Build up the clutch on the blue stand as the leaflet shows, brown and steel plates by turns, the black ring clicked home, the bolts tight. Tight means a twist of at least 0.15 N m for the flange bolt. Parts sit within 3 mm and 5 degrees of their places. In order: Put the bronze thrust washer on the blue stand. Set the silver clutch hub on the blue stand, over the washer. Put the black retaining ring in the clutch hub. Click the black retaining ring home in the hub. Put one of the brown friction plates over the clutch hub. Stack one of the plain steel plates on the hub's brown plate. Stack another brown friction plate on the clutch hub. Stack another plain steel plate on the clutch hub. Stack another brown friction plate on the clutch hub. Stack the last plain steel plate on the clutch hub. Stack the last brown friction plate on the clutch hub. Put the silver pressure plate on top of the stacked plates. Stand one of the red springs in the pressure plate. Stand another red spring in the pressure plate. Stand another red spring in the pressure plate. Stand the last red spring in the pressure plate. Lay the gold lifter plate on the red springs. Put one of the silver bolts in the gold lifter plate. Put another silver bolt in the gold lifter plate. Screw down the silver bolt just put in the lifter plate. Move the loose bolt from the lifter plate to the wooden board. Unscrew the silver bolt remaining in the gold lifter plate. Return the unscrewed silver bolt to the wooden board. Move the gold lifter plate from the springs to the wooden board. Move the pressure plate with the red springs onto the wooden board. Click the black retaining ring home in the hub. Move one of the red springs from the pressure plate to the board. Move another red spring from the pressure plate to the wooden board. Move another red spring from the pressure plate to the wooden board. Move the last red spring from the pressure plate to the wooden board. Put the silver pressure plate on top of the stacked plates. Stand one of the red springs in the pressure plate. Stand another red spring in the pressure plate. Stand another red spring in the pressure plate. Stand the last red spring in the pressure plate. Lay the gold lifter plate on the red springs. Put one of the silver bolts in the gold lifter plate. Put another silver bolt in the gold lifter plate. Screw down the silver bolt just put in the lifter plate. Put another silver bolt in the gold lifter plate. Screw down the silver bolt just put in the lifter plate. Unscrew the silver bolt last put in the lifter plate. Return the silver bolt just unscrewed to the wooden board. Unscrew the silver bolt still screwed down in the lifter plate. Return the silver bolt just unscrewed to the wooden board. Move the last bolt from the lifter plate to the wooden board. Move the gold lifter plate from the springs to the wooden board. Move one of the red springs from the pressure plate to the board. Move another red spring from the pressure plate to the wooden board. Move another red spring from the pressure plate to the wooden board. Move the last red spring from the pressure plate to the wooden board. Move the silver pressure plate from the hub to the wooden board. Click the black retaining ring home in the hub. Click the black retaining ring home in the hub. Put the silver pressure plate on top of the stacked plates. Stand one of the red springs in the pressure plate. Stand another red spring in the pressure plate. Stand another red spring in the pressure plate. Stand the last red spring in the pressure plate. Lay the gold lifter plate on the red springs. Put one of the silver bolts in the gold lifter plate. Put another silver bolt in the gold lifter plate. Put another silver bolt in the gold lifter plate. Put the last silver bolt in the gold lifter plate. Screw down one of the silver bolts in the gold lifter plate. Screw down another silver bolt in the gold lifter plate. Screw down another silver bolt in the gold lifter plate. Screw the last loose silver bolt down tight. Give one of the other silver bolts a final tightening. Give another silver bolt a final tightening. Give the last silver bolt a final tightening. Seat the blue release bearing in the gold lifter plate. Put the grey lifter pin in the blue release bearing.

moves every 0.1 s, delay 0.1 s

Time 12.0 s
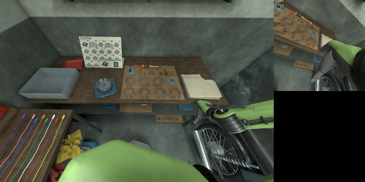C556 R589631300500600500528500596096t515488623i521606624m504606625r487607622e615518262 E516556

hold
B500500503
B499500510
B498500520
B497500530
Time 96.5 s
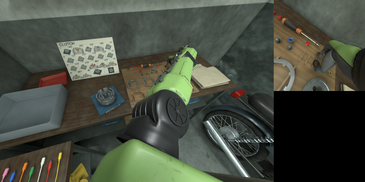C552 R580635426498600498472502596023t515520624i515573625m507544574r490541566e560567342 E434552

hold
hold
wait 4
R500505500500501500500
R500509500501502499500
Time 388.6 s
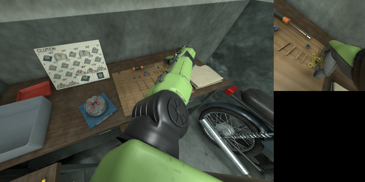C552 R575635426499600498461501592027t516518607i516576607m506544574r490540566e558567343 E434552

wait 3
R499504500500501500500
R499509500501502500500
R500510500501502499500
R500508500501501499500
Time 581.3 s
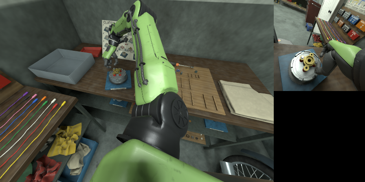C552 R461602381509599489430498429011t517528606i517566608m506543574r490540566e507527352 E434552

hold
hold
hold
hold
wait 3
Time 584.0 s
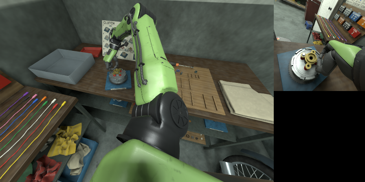C552 R461607382509599491428500431002t518533606i519556608m506543572r490540564e507529352 E434552

Rm500500497r500500497
Rm500500497
Rt500503498m500500497r500500497
Rm500500497
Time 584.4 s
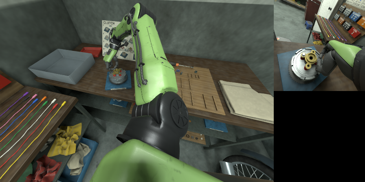C552 R461607382509599491428500431001t518534606i519556608m506543568r490540560e507529352 E434552

Rm500500497r500501497
R500499499
R500498500m500500497
R500498500m500501498r500501499e500497500
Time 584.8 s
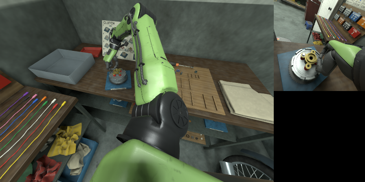C552 R461607381509599490428500431001t517534606i519556608m506543565r490541557e507529352 E434552

hold
hold
Rm500501499r499501499
hold
hold
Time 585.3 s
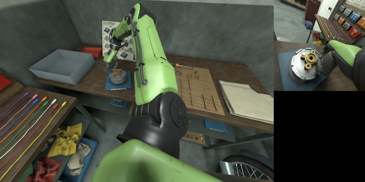C552 R461608382509599491428500431002t517534606i519556609m506545563r490542556e508529352 E434552

R500498499501496500500
R500498499501492500500
R499499499502491500500
R499499499501491500500
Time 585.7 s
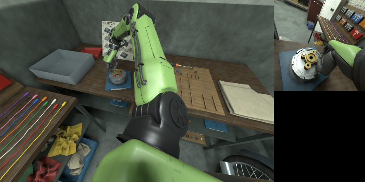C552 R461608381510599492432501427002t518534606i519557609m506545562r489543556e506529352 E434552

R500499499501491499500
R500499499501491499500t500501500m500500501r501500501
R500499499501490500500
R500499499500490500500m500499502
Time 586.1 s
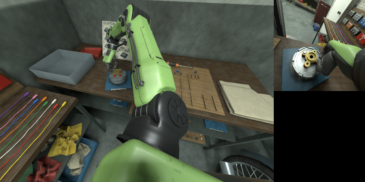C552 R461608381511599495443503418001t518535606i519556609m506545563r489543556e502529352 E434552

R500499499500491500500t500499500i501497497m500499502r500499502
R500500499500491499500m500499503
R500500499500491499500r500499503
R500499499500491500500i500497498m500500502
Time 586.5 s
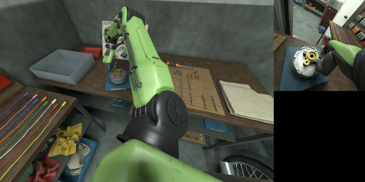C552 R461608381512599497455503411001t518534606i519556608m506544565r490542558e497530351 E434552

R501499499499490500500
R501499499499491500500t500502500m500500501
R500499500500495500500i501496498
Ri501497499
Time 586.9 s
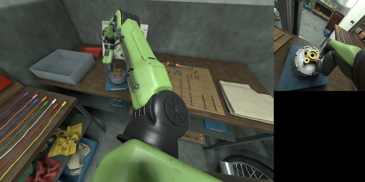C552 R462608381512599498468502405001t518534606i519556608m506544567r490542560e493532350 E434552

Ri501496498
hold
Rt500502499
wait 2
Rt500501500i500498499
Rt500499500i500499500
Rt500498500i500502500
Rt500497500i500503500
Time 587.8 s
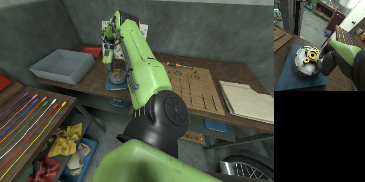C552 R461608381512599499469502405000t518534606i519556609m506544567r490542560e493532350 E434552

Rt500496500i500505499
Rt500495500i499508499m500500502r500500502
Rt500498500i499506499m500500504r500499504
R500500499m500500505r500499504
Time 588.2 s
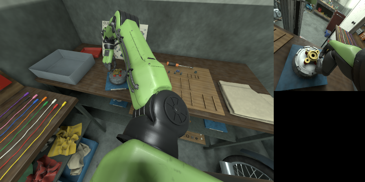C552 R461607381512599499469502405008t518530606i519561608m506544568r490542560e493532350 E434552

Rm500500504r500499504
Rm500500503
hold
hold
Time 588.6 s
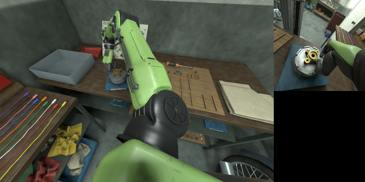C552 R461608381512599498469502405010t518529606i518565608m506544573r490540566e493532350 E434552

R500500500500504502500
R500499500501509504500
R501499501501511503500
R501499501500511501500
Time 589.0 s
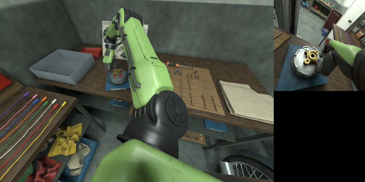C552 R461607381509600498461502408010t518529606i518565608m506544574r490540566e496531351 E434552

R500499500500511501500
R499499500499512501500
R500500500499512500500
R500499500499510500500i500499500
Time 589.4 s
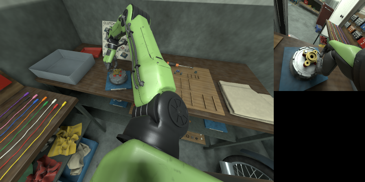C552 R461607381507600496446501416010t518529606i518565608m506544574r490540566e502529352 E434552

R500499500499506500500
hold
hold
Rt500504500i500496500
Rt500505500i501495500
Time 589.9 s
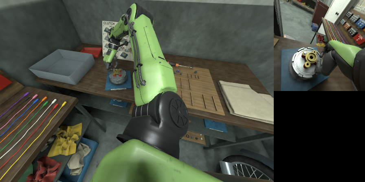C552 R461607381507600495440500420009t518529606i518564608m506544574r490540566e505529352 E434552

Ri501495500
Ri501495500
Rt500502500i500495500
Ri500495500
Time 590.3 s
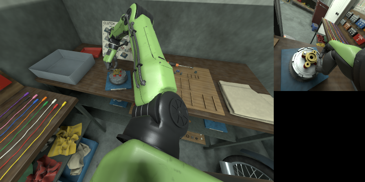C552 R461607381507600495440500420002t518534606i519558608m506544574r490540566e505529352 E434552

Rt500498500i500495500
Rt500500499i500498499
Rt501503498i501497497m500500498r500500498
Rm500500497r500500497
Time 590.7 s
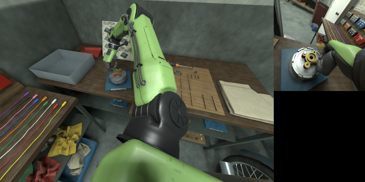C552 R461607381507600495440500420001t518533606i519555609m506544574r490540566e505529352 E434552

Rt500505499i501496498m500500497
Rt500505498i501495497m500500497r500500497
Ri501494497m500500497r500500497
Rm500500497
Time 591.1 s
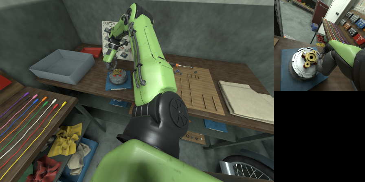C552 R461607382507600495440500420000t518534606i519555608m506544571r490540563e505529352 E434552

Rm500500497r500500497
hold
Rt500506498m500500497r500501497
hold
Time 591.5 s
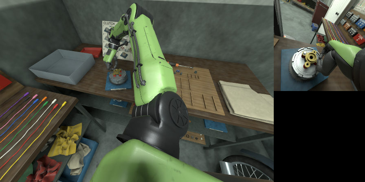C552 R461607381507600495440500420000t518534606i519555608m507544567r490540559e505529352 E434552

Rm500500497
Rm500501498r500501499
hold
hold
Rt500503499i500499499m500499502r500499501
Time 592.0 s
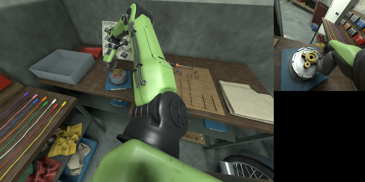C552 R461607382507600495440500420000t518535606i519556608m507545563r490542556e505529352 E434552

Rt500498500i500504500m500499503r500499503
Ri500505500m500499503
Rt501497500m500500503r500500503
R499500500
Rt501499500i499500500m500500502r500500502
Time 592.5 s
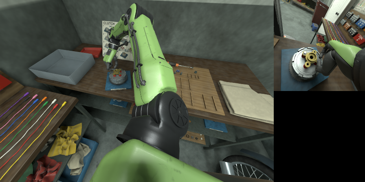C552 R461607381507600495440500420004t518533606i519560608m507544567r490541559e505529352 E434552

Rt501500500
Rt500503499i500496499m500500501
Rt500506498i501493498m500500501r500499501
Rt500508498i501491498
Rt499506498i501493498m500500501
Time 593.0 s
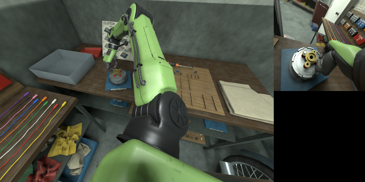C552 R461607381507600495440500420001t519534606i519557607m507544569r490541562e505529352 E434552

Rr500500501
Rt498507497i502494497m500500501
hold
Rt497507497i502493497
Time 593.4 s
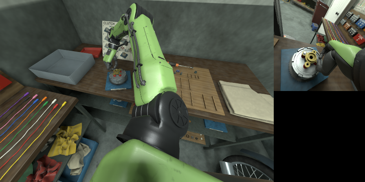C552 R461607382507600495440500420000t517535607i519556608m507544570r490540563e505529352 E434552

Rt497508497i502493497
Ri502492497
Rt498509497
hold
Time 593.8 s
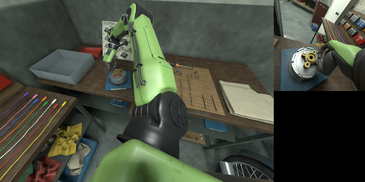C552 R461607382507600495440500420000t514535607i524555609m507544570r490540563e505529352 E434552

Rt496502499i501499499
Rt495499499i503502499m500500501
Rt496498499i503503499
Rt500497500i501504500
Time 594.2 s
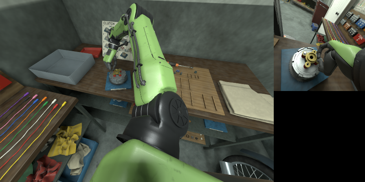C552 R461607382507600495440500420000t509537606i526555608m507544570r490540563e505529352 E434552

Rt505497500i496504500
Rt509497500i492504500
Rt509498500i492503500
Rt506500500i495499500
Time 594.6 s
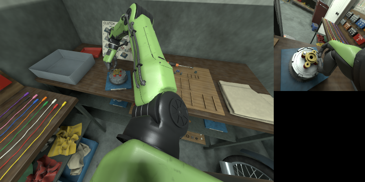C552 R461607381507600495440500420003t515533606i522560608m507544571r490540563e505529352 E434552

Rt502504499i498494499
Rt501507498i501491498
Rt499507498i502491497
hold
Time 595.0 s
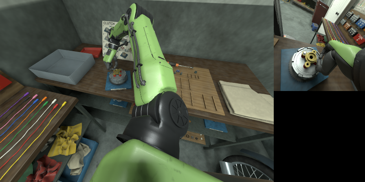C552 R461607382507600495440500420000t519535606i519556608m507544571r490540563e505529352 E434552

Rt498506498
hold
Rt497507497i502493497
hold
Rt497508497i502492497
hold
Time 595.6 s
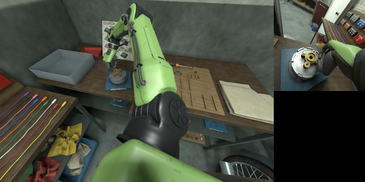C552 R461607382507600495440500420000t516535607i522556609m507544571r490540563e505529352 E434552

Rt498509497
Rt497502499i502498499
Rt495500499i503500499
Rt495499499i504502499
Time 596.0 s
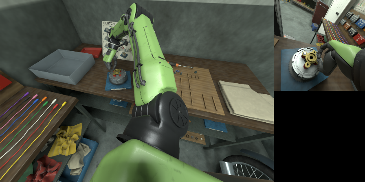C552 R461607382507600495440500420000t513536607i525554609m507544571r490540563e505529352 E434552

Rt498498499i502503499
Rt503497500i498504500
Rt507497500i493504500
Rt509497500i491504500
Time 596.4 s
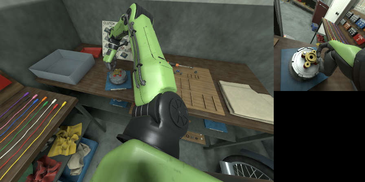C552 R461607381507600495440500420000t509535606i527557608m507544571r490540563e505529352 E434552

Rt507499500i493501500
Rt504502499i498496499
Rt501506498i500492498
Rt500508498i501491498
